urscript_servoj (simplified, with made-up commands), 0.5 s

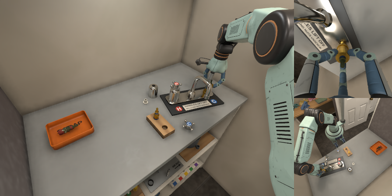R joints 45 34 69 9 69 29, 419 -415 71, 0 0 -100, 24 -97 0, 30, tips 0 -23 146, 19 11 146, -21 12 146. Torso joints 166. Base. Camera 122 237 490, 60 -48 -64, -59 -80 5
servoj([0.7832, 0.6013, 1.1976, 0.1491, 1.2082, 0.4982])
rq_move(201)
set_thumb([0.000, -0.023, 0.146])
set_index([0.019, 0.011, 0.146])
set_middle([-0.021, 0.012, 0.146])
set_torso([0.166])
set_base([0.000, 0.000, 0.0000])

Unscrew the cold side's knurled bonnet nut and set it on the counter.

servoj([0.7849, 0.6037, 1.1908, 0.1479, 1.2166, -0.5707])
rq_move(228)
set_thumb([0.000, -0.008, 0.139])
set_index([0.000, 0.000, 0.136])
set_middle([-0.001, 0.001, 0.136])
set_base([0.000, 0.000, -0.0001])
